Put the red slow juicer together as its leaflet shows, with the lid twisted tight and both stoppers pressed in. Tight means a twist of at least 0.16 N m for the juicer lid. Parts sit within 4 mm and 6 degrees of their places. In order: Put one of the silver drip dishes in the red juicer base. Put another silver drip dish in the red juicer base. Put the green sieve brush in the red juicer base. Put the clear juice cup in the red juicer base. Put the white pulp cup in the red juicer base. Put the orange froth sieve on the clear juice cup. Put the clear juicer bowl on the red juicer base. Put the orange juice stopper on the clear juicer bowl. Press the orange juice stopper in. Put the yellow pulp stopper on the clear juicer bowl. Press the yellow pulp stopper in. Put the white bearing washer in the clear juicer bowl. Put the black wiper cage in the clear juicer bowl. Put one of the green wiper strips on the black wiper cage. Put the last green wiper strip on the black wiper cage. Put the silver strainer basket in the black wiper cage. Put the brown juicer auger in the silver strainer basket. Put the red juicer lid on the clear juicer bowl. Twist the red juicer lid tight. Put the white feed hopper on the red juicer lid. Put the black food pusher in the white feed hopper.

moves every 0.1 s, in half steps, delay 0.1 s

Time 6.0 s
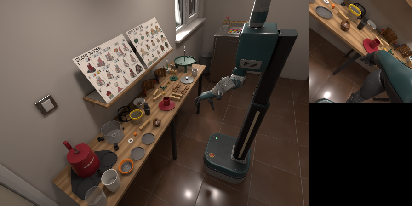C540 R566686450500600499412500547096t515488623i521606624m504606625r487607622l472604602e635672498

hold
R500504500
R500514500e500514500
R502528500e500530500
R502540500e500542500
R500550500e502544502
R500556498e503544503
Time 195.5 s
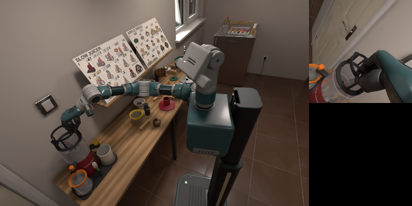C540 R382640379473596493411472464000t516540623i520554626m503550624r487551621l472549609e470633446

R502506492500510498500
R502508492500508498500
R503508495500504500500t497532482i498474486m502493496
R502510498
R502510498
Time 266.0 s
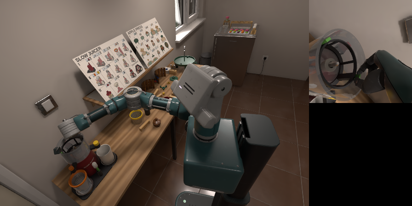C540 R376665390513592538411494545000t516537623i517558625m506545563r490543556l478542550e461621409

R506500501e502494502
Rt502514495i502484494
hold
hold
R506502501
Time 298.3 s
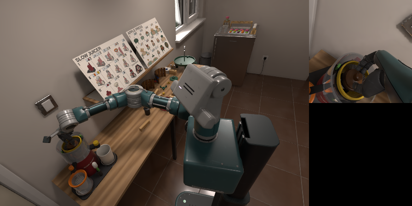C540 R369661378499600500412499548032t514523625i524570625m506570625r490542560l478540554e462620411

R502494498m501500500r500499505l500500503
R502478498t501500500r500500502l500500502
R506460499500498500500r500500502
R523446507500492500500
R546444523502484502500t500498500i500502500m500502500l500500501
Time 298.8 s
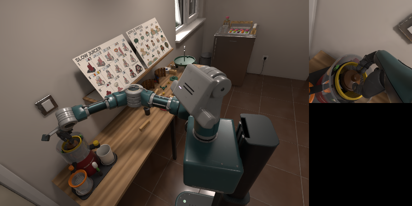C540 R369656378499600500412499547032t515523624i524570625m507570625r490540566l478540558e463617412

R581460543502480502500
R606482557502478502500t500497500i500503500m500503500e576504609
R618498561500480500500t500496500i500504500m500504500e592506611
R619504562500480500500t500497500i500503500m500503500
R620508560502480500500t500495500i500505500m500505500
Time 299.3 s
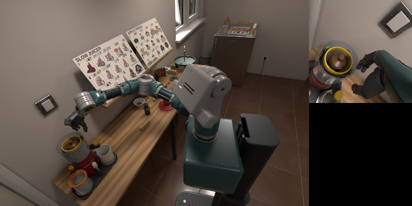C540 R392649391497600501405497532041t515519624i524575625m507575625r490540566l478540559e483617438

R619510562502482500500t500498500i500502500m500502500
R619512563502482500500t500494500i500506500m500506500
R616514567500482500500t500498500i500502500m500502500
R613516570500484500500t500493500i500506500m500506500
R610518576500486500500t500498500i500502500m500502500
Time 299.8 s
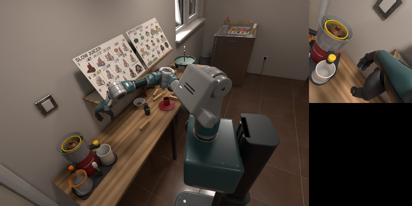C540 R421652408495600502401494516052t515514624i524580625m507580625r490540566l478540559e515623456

R603518582500486500500t500493500i500507500m500506500
R594520591500486500500t500498500i500502500m500502500
R585524599500488500500t500495500i500505500m500505500
R580526602500488500500
R577528603498490500500i500502500
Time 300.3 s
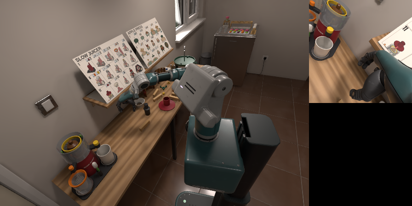C540 R445657431493600501400493505065t515507625i524587625m507587626r490540566l478540559e552625458

R577530603500490500500
R577532603500490500500
R577534603500490500500e578504472
R578538601500492500500e565510474
R576540599502492502500
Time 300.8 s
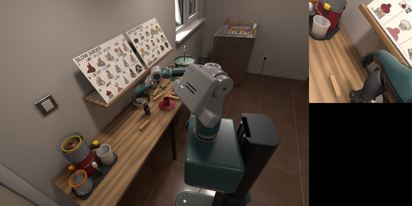C540 R465665458493600500400493496068t515505625i524588625m507588625r490540566l478540559e575625451

R576544599502492502500
R575548597502492500500
R575550597502494500500
R575552595502494500500
R575554595502494502500
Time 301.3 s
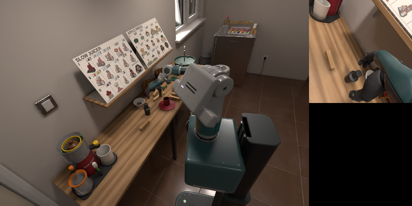C540 R484677484492600499401491490068t515505625i524588625m507588625r490540566l478540559e582625448

R572558590502492502500e484522507
R567560585
R558560572502494500500
R544558553
R526552530502496500500
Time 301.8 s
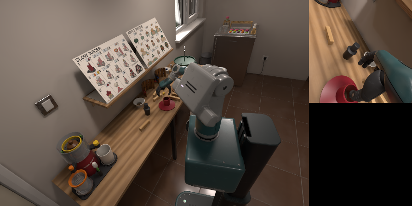C540 R501693506490599499402490485068t515505625i524588625m507588625r490540566l478540559e577629450

R511542513
R505532503
R500518498
hold
R501498496
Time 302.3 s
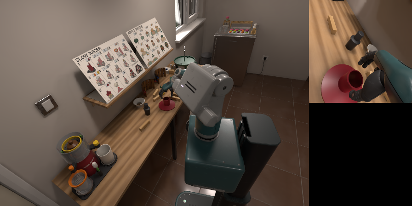C540 R503702509490599500402490484068t515505625i524588625m507588625r490540566l478540559e574630452

hold
hold
hold
R499498496500498500500
hold
R497498495
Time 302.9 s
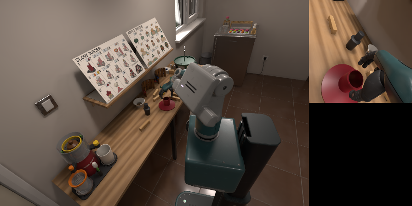C540 R503702509490599500402490483068t515505625i524588625m507588625r490540566l478540559e574630452

hold
hold
R501500496
R500512500
R500526502498502498500
R498534502
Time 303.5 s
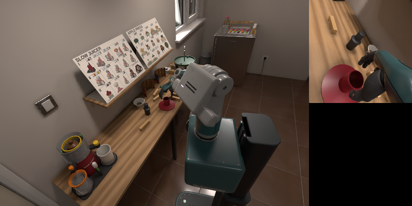C540 R503703509490599499402490483068t515505625i524588625m507588625r490540566l478540559e572630453

R498532498500500500500
R501524496
R501516496
R501508496
hold
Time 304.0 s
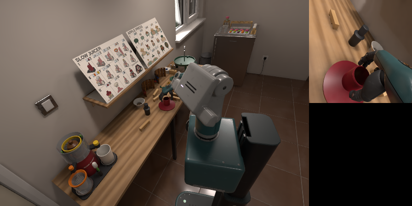C540 R502710510490600499402490484068t515505625i524588625m507588625r490540566l478540559e568630454

hold
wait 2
Rt500502500i500497500m499497500
Rt500504500i500495500m499495500
Rt500504500i500495500m500495500
Rt500504500i500495500m500495500
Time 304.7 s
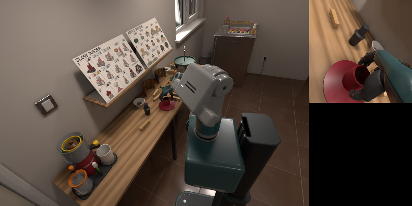C540 R502711510490600499402490484061t515508625i524584625m506584626r490540566l478540559e568630454

Rt500504500i500495500m500495500
Rt500504500i500495500m500495500
Rt500504500i500495500m500495500
Rt500499500i500495500m500500499
Rt500504500i500499500m500498499
Rt501513499i499496500m500495499r500500498l501500498
Rt501521497i499493499m500491498r500500497
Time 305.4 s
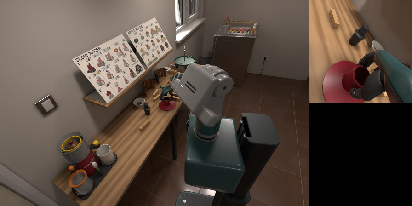C540 R502711510490600499402490484052t515511625i524577626m506579625r490540566l478540559e568630454

Rt501521497i499491499m500490498r500500497l501500497
Rt501521496i499488498m500488497r500500497
Rr500500497l500500498
Rr500500497l500500498
Rr500500497l500501498
hold
R501494496m500489498r500501497l500501498
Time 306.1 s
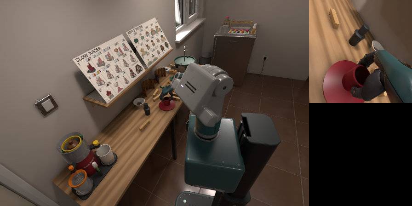C540 R502711510490600499402490484049t515514624i524577625m506578625r490540559l479540554e568630454

R501486496
R501474494
R500460492500498500500r499501499l500501498
R496446489498496500500
R481432473498494500500
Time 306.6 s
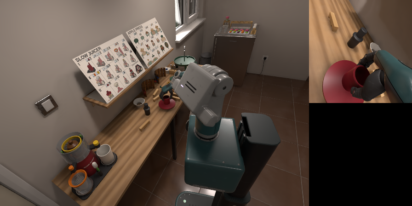C540 R502704509490600499402490482049t515513624i524577625m506578625r490541557l478542551e571630453

R467422456500494500500r500502499
R450418438500492500500
R440420427500492500500
R434424420500490502500
R432426417500492502500
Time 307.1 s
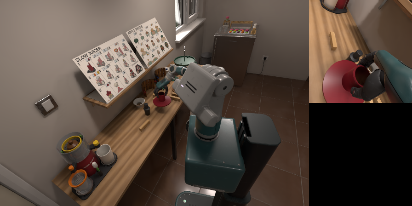C540 R489684494490599498404490476049t515513624i524577625m506578625r490543556l478542551e577628450

R433428415500492500500e493502503
R431432415500490500500
R429434413500490502500
R429436413500492502500
R430438411502492502500
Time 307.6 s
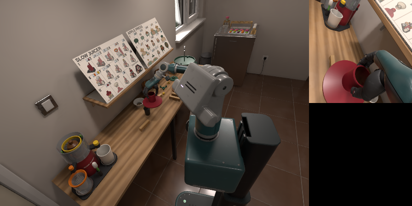C540 R472668473490599497406490468049t515513624i524577625m506578625r490543556l478542551e573627452

R430442409502492500500
R431446407500492502500
R431448407500492502500t502522497
R429452404502492502500
R430454402502492502500
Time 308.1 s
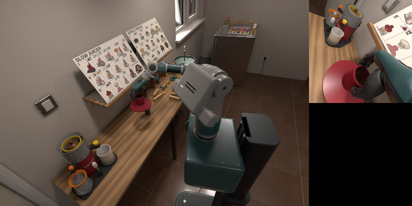C540 R454654450489599498408489462049t515513624i524577625m506578625r490543556l478542551e560625457

R430458400501492504500
R430460400501492504500
R430464400501492504500
R428466402501492504500e407480502
R423470403502492502500e400472496
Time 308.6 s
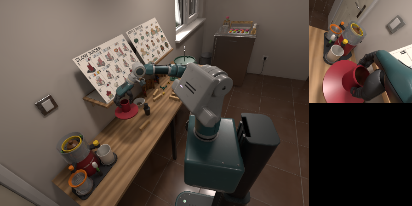C540 R435645425487599498412487455049t515513625i524577625m506578625r490543556l478542551e538622459

R416470408502492502500
R408474416500492500500
R402476423500490500500
R399476428498490500500
R396476432498490500500
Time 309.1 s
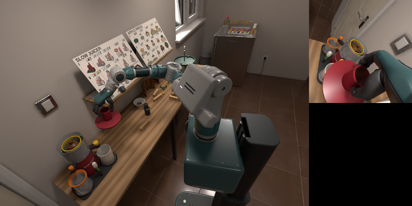C540 R411639404488599497415488448049t515513625i524577625m506578625r490543556l478542551e508615453

R396476434498492498500e392478443
R396478434500492498500e394478433
R396478434500490500500e395478421
R396480434500490500500
R397486436500490500500
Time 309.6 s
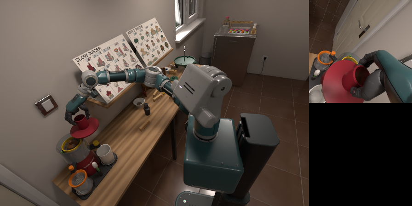C540 R384634387491599495420489441049t515513625i524577625m506578625r490543556l478542551e480609434

R407496440500490502500
R432518456500490502500
R459532474500492502500
R482538490
R497532497
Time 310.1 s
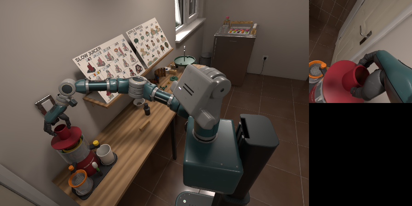C540 R368639377491599494424489435049t515513625i524577625m506578625r490543556l478542551e466612418

R502518498
hold
hold
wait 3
R504498499
hold
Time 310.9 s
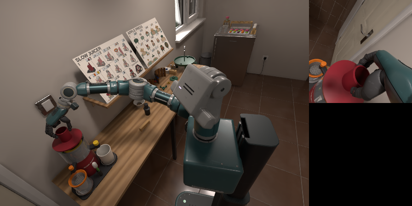C540 R368641378491599494424489436049t515513625i524577625m506578625r490543556l478542551e467614419

hold
hold
R503500497
R503504497502500498500
R503508497504500499500
R503508497
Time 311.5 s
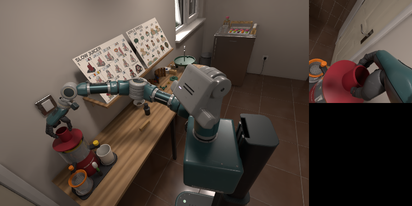C540 R368642378491599495424490436049t515513625i524577625m506578625r490543556l478542551e467614418

R503510497
R502510498
R503510497
R503508497
R503510497
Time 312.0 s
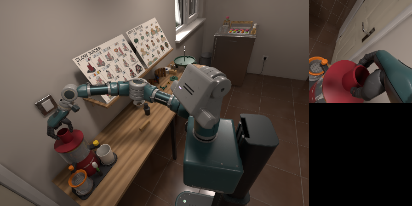C540 R368645378491600495424490435049t515513625i524577625m506578625r490543556l478542551e467615419

R502510498
R503498497
hold
hold
R502498498
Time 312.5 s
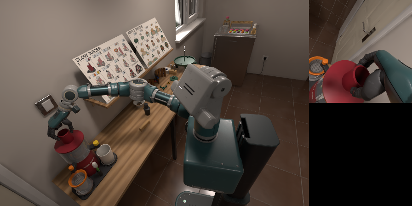C540 R368646378491600495424490435049t515513625i524576625m506578625r490543556l478542551e467616419

hold
hold
R502500498500522500500
R503500497500546500500
R503500497500558500500
R501500496500560500500
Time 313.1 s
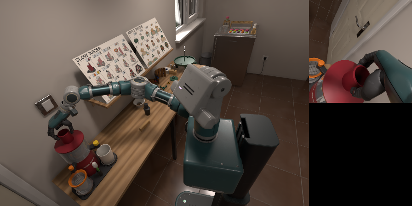C540 R368646378491600498411491456049t515514625i524577625m506578625r490543556l478542551e469613422

R501500496500560500500m500488496e502462492
R501500496500560500500
R501500496500560500500
R501500496500560500500
R501500496500560498500
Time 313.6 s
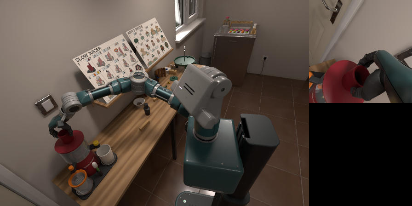C540 R368646378491600503401491507049t515513625i524576625m506577625r490543556l478542551e469604418

R503498497500560498500
R503500497500560500500e477482448
R503500497502558500500
R503498497502558500500
R501500496500560498500
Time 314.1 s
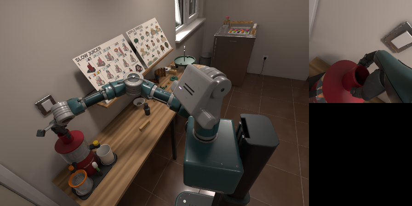C540 R368646378494600507417491555049t515513625i524576625m506577625r490543556l478542551e463600406

R501500496500560498500
R501500496500560500500
R500498498502558500500
R500498498502556500500
R500498498502550498500
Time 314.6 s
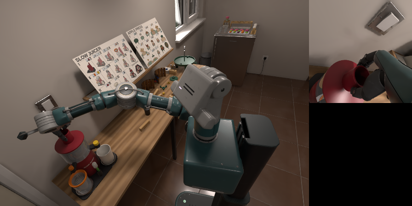C540 R368646378499600509456491589049t515513625i524576625m506577625r490543556l478542551e457604385

R503498497500540500500
R505500497500528500500t503521497i498491499m500490498
R506500499500516500500t501510499i499496499m500495499e500540391
Rt501500500i501500500m500499500
R504500499502498500500t500499500i500501500m500501500e500506502
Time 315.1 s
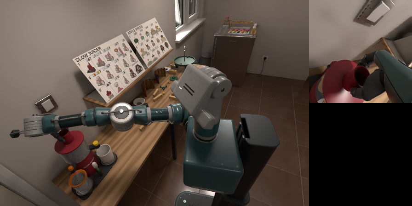C540 R367646378502600509477492597051t514513625i524577625m506579625r490543556l478542551e456612361

R504500501502490500500t500498500i500501500m500501500e498482582
R506500501500482500500t500498500i500502500m500501500
R508498502500480500500t500497500i500503500m500502500
R506498499498480500500t500494500i500508500m500506500r500499502l500499501
R503498497498482502500r500498506l501498505
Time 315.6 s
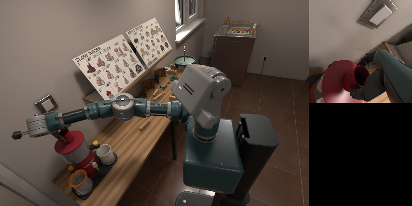C540 R368646378500600510465491593059t514508625i524582626m506582625r490543556l478542551e455608380

R503500497498482500500t501499500m500504500r500499504l500498504
R502500498500478500500r500497504l501499506
R502498498500456500500i499500500r500498504
R504498499500434502500t500501500l501500504
R506498501500422502500l500500502
